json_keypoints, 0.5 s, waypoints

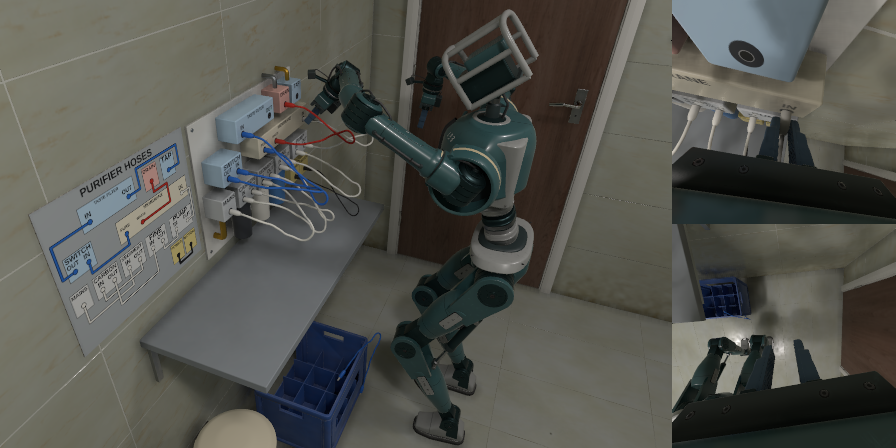R 295 -343 1053, 17 2 -99, 15 -99 1, 28. L 592 -20 1136, 61 0 -79, 1 -100 0, 13. Base. Camera -88 1378 1763, 32 -77 -56, -92 -39 1
{"right": {"points": [274.7, -344.6, 1171.1, 291.6, -318.9, 1052.6, 298.7, -366.4, 1053.1]}, "left": {"points": [518.3, -21.0, 1231.1, 592.2, -36.9, 1136.4, 591.9, -3.9, 1136.4]}, "base": [0.0, 0.0, 0.000]}

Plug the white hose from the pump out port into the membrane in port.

{"right": {"points": [278.7, -345.0, 1169.7, 295.1, -319.3, 1051.2, 302.2, -366.7, 1051.6]}, "left": {"points": [516.8, -19.3, 1226.8, 593.1, -29.1, 1134.1, 592.9, -9.1, 1134.0]}, "base": [0.3, -0.1, 0.000]}
